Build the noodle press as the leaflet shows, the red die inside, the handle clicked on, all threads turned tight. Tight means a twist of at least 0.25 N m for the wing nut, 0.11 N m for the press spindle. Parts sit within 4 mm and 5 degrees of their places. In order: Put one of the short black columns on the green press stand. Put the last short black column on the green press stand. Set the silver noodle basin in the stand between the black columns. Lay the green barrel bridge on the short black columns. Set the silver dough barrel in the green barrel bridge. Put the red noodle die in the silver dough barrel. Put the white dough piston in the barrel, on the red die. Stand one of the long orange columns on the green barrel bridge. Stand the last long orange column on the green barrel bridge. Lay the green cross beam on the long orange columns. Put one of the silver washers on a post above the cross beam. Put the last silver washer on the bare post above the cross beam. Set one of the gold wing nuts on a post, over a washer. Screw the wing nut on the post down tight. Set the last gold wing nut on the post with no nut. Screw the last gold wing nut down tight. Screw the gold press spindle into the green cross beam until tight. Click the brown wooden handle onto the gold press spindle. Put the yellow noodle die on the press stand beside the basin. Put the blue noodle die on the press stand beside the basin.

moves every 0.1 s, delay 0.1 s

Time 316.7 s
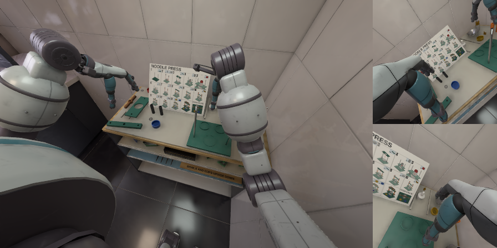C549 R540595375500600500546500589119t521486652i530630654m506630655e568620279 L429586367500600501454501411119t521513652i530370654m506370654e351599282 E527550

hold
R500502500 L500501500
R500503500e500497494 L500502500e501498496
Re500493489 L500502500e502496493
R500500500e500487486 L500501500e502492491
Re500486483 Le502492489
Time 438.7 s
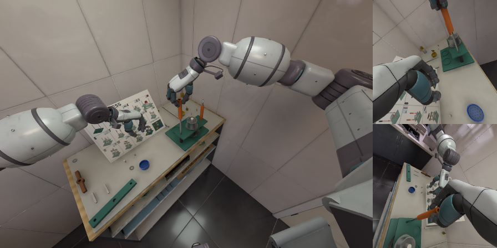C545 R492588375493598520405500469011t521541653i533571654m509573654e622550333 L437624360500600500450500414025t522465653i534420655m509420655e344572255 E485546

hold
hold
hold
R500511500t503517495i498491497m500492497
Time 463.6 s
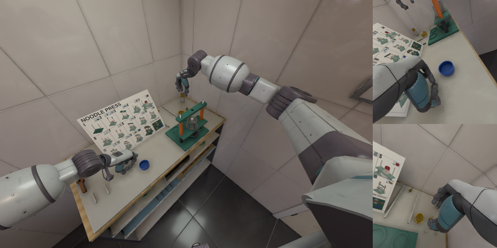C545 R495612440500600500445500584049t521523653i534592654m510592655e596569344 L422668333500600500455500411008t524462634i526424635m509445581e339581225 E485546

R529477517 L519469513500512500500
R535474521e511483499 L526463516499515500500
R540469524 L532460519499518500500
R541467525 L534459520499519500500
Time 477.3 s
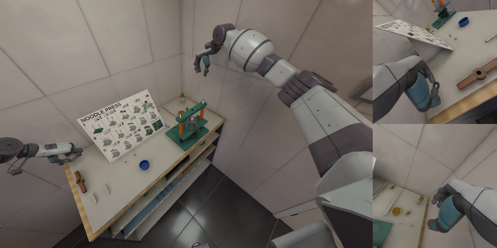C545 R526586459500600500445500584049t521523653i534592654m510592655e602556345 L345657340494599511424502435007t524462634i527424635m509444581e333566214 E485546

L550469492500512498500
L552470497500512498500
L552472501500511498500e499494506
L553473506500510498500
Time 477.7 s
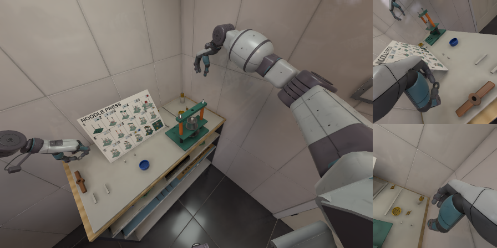C545 R526587459500600500445500584049t521523653i534592654m510592655e602556344 L366645337497599513414504448007t524462634i527424635m509444581e332562212 E485546

L553474511500510498500
L554477515499510499500
L554479520499509499500
L552480523499508499500e506508536
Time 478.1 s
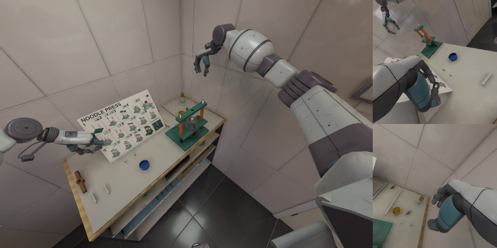C545 R526587459500600500445500584049t521523653i534592654m510592655e602556345 L388635343499599513408505460007t524462634i527424635m509444581e333565222 E485546

L551482525500507500500e508507540
L551482526500507500500e510508542
L552484527500507500500e512510545
L551484528500506500500e514509547
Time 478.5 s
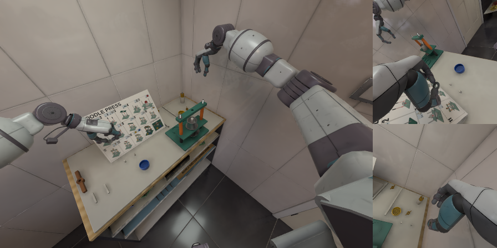C545 R526587459500600500445500584049t521523653i534592654m510592655e601556345 L409628353501599512405504470007t524462634i527424635m509444581e337568239 E485546

L550484529500506500500e517507548
L550484529500506500500e519505548
L551484529500506500500e522503549
L551485528500506500500e524503549
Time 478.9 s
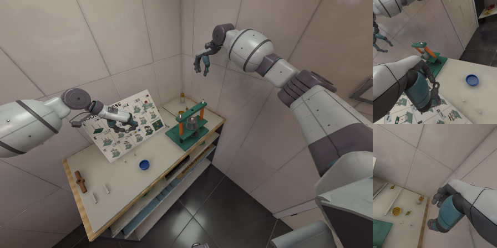C545 R526587459500600500445500584049t521523653i534592654m510592655e601556345 L430621364501599512403504478007t524462634i527424635m509444581e345570259 E485546

L551483528501506500500e526501548
L551484527501507500500e528499547
L551484527501507500500
L551485526500506501500
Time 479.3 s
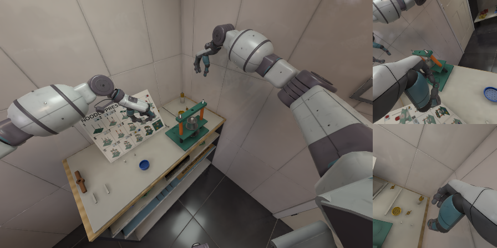C545 R526587459500600500445500584049t521523653i534592654m510592655e602556344 L451614375502599512401504488007t524462634i527424635m509444581e357570279 E485546

L552485526500506501500
L552485526501506500500e538493543
L552486526501506500500e539491541
L552487525501507501500e542491540
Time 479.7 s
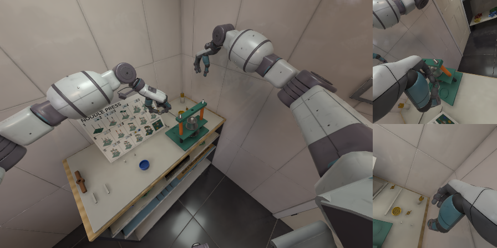C545 R526587459500600500445500584049t521523653i534592654m510592655e601556345 L472608385503599512400503496007t524462634i527424635m509444581e372568296 E485546

L553488525501507501500e546493539
L553488525501506501500e548492536
L553489525501506500500e550490534
L554492525501507501500e553491532
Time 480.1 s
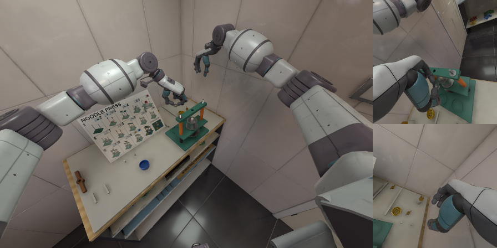C545 R526587459500600500445500584049t521523653i534592654m510592655e601556345 L494604395503599511400502506007t524462634i527424635m509444581e392564312 E485546

L554494525501506501500e556491530
L554494525501506501500e559490527
L551495525502506501500e560489523
L548497524502506500500e559490519
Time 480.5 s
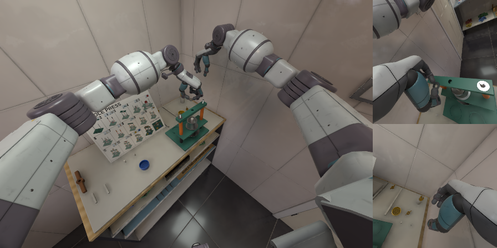C545 R526587459500600500445500584049t521523653i534592654m510592655e601556344 L515602405503599511401501515007t524462634i527424635m509444581e416560323 E485546

L538500519501504500500e549493514
L526501513501503501500
L513500507
hold
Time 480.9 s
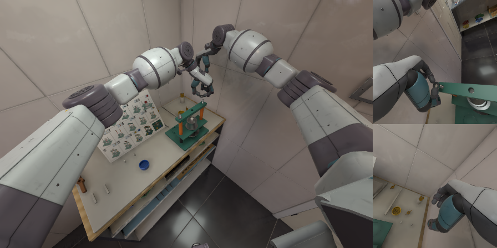C545 R526587459500600500445500584049t521523653i534592654m510592655e601556344 L528602411502599512402500520007t524462634i527424635m509444581e432558327 E485546

hold
hold
hold
hold
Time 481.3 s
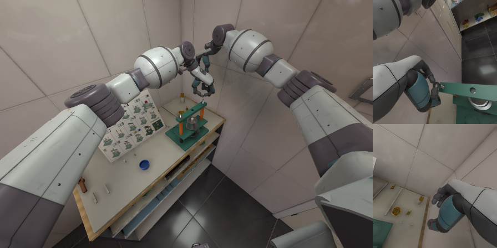C545 R526587459500600500445500584049t521523653i534592654m510592655e602556345 L528602411502599512402500520007t524462634i527424635m509444581e432558327 E485546

hold
hold
L502505499500500499500e500500500
L505509498500500498500e499501500
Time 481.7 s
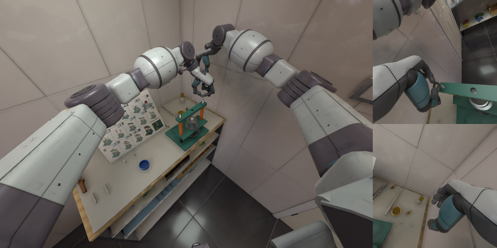C545 R526587459500600500445500584049t521523653i534592654m510592655e601556345 L528602411503599512402500520007t524462634i527424635m509444581e432558327 E485546

L505511498e499501500
L503510498499500499500e499500501
L501508499e499500500
L500507500
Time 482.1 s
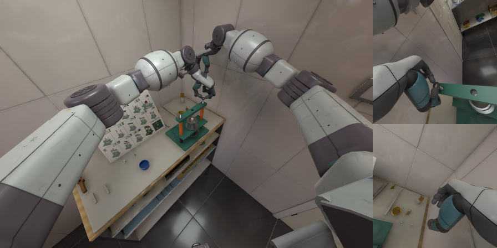C545 R526587459500600500445500584049t521523653i534592654m510592655e601556344 L530606410504599511402502520007t524462634i527424635m509444581e432558327 E485546

L500507500
L500506500
hold
hold
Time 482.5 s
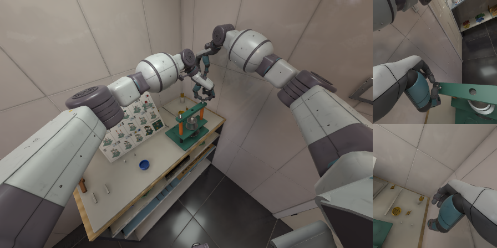C545 R526587459500600500445500584049t521523653i534592654m510592655e601556345 L530609410505599511402502520007t524462634i527424635m509444581e432559327 E485546

hold
hold
L500506500
L500512500
L500514501
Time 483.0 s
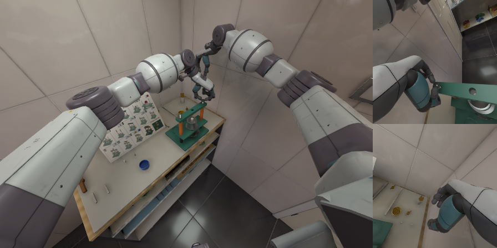C545 R526587459500600500445500584049t521523653i534592654m510592655e601556345 L530611410504599511402502520007t524462634i527424635m509444581e432561327 E485546

L500510501
L500505500
hold
hold
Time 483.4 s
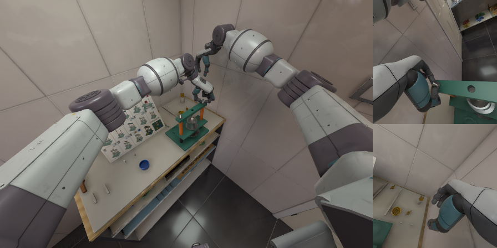C545 R526587459500600500445500584049t521523653i534592654m510592655e601556345 L530614410505599511402502520007t525462634i527424635m509444581e433562326 E485546

L500500500
R501501499501500501500 Lt500498499
R506505494502501503500 L500501500t500499500i500501500
R513511487504501507500 Lt500501500i500499500
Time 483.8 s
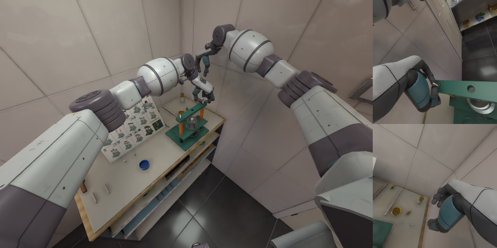C545 R527587458499600501445498584049t521523653i534592654m510592655e604557343 L530614410505599511402502520007t525461634i527424636m509444581e433562326 E485546

R521519478506501511500
R528524472509502515500e559524459 Lt500502500i500499500
R532528469510503517500e563523451 L501499500t500502500i500498500
R534531469510503518500e560520447 L501497500t500504500i499496500
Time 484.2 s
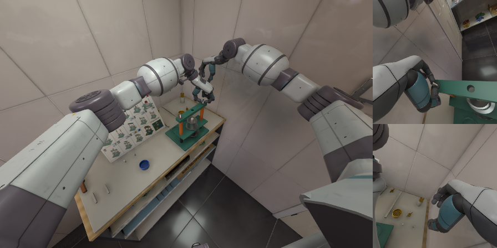C545 R536596449481597513450479584049t521523653i534592654m510592655e625566328 L530614410505599511402502520009t524463634i527423635m509444581e433562326 E485546

R534535469510504517500 L500489500t500506501i499492500m500501504
R534535470511505516500 L499480500t500505500m500501507
R531532472510506513500 L499475500m500500507e498484502
R527530475508507511500 L500478499m500500507e499485501
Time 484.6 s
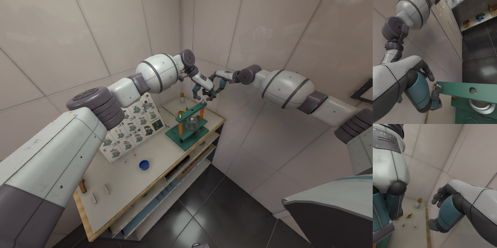C545 R548609437463588529462457582049t521523653i534592654m510592655e645571307 L530607410505599512402502520018t524469634i526416635m509446587e432559326 E485546

R523527477507507509500 L499481500m500500505
R519524480505506506500e517508471 L494487499500498500500
R515521481504506503500e512512475 L489493498499496500500m500500502
R511517483503507502500e509516476 L486494498499496500500
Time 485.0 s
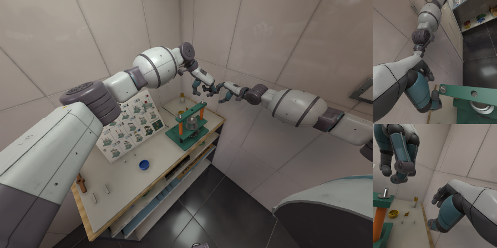C545 R556618429459582540474448581049t521523653i534592654m510592655e652574294 L527601409504599511402502517018t524469634i526415635m509446592e428556326 E485546

R511515482503507502500e507519475 L485493498500496500500
R512515478501509500500e507518473 L479495495500493500500
R513516472499512498500e508512473 L469497492499489500500
R511513468498513496500e510503476 L461497491498487500500
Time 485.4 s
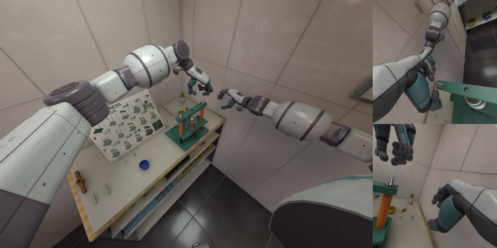C545 R561624420464581546485446583049t521523653i534592654m510592655e655581283 L519599408502599511400502507018t524469634i526415635m509446593e417555324 E485546

R508510463496514495500 L452497489498485500500
R505508459492515493500 L445498488498482500500e443497477
R503504457489515492500 L442495488498480499500e441493473
R502500456487514492500 L442494487498480499500e445492471
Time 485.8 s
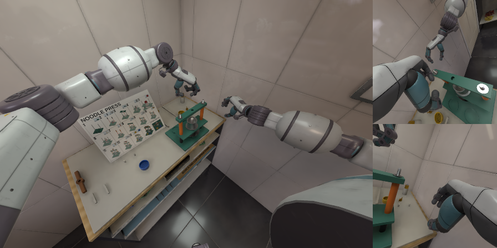C545 R565627405479587545499454589049t521523653i534592654m510592655e659578277 L498597404500600509402502483018t524469634i526415635m509446593e395553315 E485546

R502501453484512492500 L442498486497480499500e448495469
R502498452483511493500 L442496487498480500500
R503496450482509493500 L442494488498480500500
R503497446480508494500 L442496487498480499500e458493466
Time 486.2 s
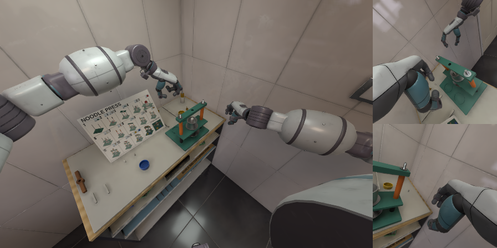C545 R566627385493596528510473596049t521523653i534592654m510592655e662569277 L474596398498600506410501456018t524469634i526415635m509446593e375551302 E485546

R503494447481506495500 L442495487498480499500e460492464
R504492450482505496500 L442494487498480499500e463491464
R504494460485503497500 L442495487498481499500e466493464
R503497471489502498500 L442496487498481499500e469494463
